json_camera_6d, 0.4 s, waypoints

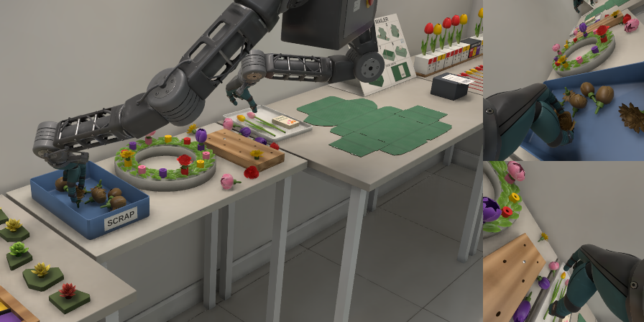R 9 -179 2074, 30 64 71, -72 -33 61, 47, tips 15 4 125, 15 89 125, 6 44 75, -10 41 66. L -433 85 1694, -4 90 43, -11 42 -90, 18, tips 15 -23 124, 15 -68 125, 6 -44 65, -10 -42 58. Base. Camera 866, 4 -90 -43
{"right": {"position": [0.009, -0.179, 2.074], "rotation": [-0.620, 0.695, -0.365, -0.724, -0.326, 0.608], "gripper": 0.047, "thumb": [0.015, 0.004, 0.125], "index": [0.015, 0.089, 0.125], "middle": [0.006, 0.044, 0.075], "ring": [-0.010, 0.041, 0.066]}, "left": {"position": [-0.433, 0.085, 1.694], "rotation": [0.993, 0.083, -0.080, -0.108, 0.423, -0.900], "gripper": 0.018, "thumb": [0.015, -0.023, 0.124], "index": [0.015, -0.068, 0.125], "middle": [0.006, -0.044, 0.065], "ring": [-0.010, -0.042, 0.058]}, "base": [0.000, 0.000, 0.000]}

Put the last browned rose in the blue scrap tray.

{"right": {"position": [0.010, -0.170, 2.085], "rotation": [-0.646, 0.628, -0.434, -0.724, -0.323, 0.610], "gripper": 0.041, "thumb": [0.015, 0.008, 0.125], "index": [0.015, 0.084, 0.125], "middle": [0.006, 0.044, 0.075], "ring": [-0.010, 0.041, 0.066]}, "left": {"position": [-0.433, 0.084, 1.693], "rotation": [0.993, 0.084, -0.079, -0.107, 0.421, -0.901], "gripper": 0.004, "thumb": [0.015, -0.025, 0.124], "index": [0.015, -0.066, 0.125], "middle": [0.006, -0.044, 0.065], "ring": [-0.010, -0.042, 0.058]}, "base": [0.000, 0.000, 0.000]}
